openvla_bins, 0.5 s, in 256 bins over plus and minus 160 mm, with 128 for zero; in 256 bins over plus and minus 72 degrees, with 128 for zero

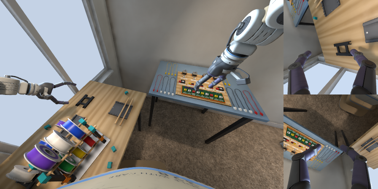R 283 -33 426, 1 53 85, -97 22 -13, 52, tips 0 -34 146, 0 34 147. L -449 -5 591, 42 12 90, -43 90 8, 109, tips 0 63 146, 0 -63 146. Base. Camera 1400, 0 -67 -74

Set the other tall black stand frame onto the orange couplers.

128 128 128 128 128 128 105 128 128 128 128 128 128 119 140 201 164 121 201 220 128 128 128 128 128 128 128 128 128
